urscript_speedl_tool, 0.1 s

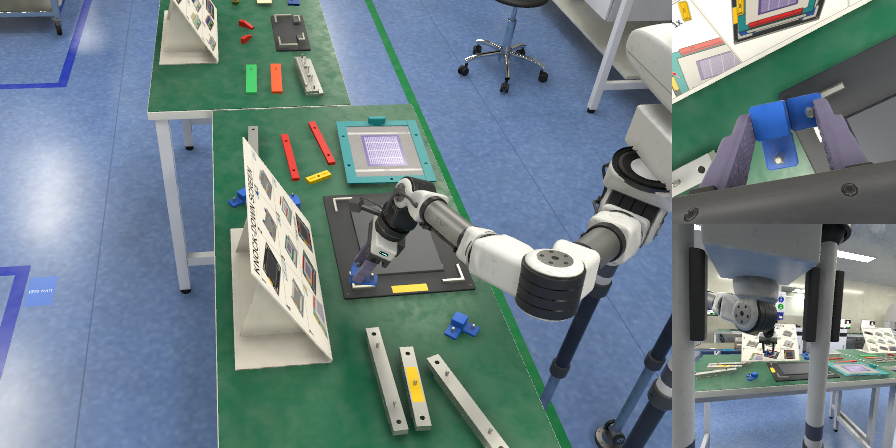R 97 1012 1035, -41 91 3, 10 1 100, 49. Base. Camera 1905, 3 65 76, 100 -5 0

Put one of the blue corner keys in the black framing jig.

speedl(in_tool([-0.069, 0.150, 0.085, 0.26, 0.00, -0.56]), a=5)
rq_move(172)
set_base([0.000, 0.000, 0.00])
